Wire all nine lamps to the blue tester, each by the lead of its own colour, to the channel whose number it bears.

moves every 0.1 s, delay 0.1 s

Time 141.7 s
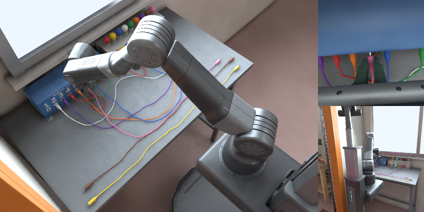C557 R430748432488599512571500571010e498633385

R496500504
R496500504
R496499505
R495499506
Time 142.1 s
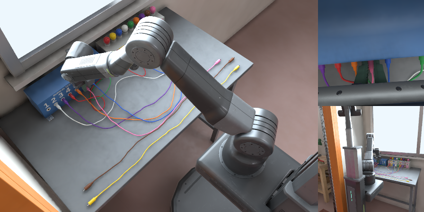C557 R428748434488599512571500570010e497635386

R494499507
R493499508
R494499507
hold
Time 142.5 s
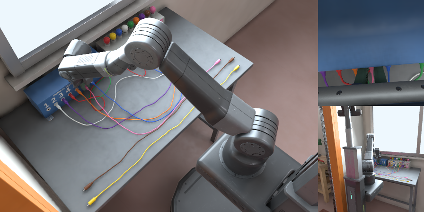C557 R427748435490599511571500570010e496637387

hold
R498499502
R501499500
R502499499
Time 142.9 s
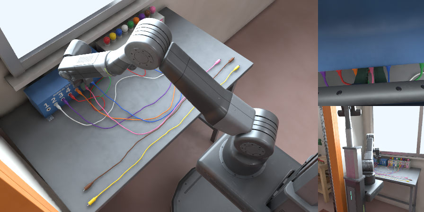C557 R427748435489599512571500570010e496637387

hold
hold
R502499500501500500514
hold
hold
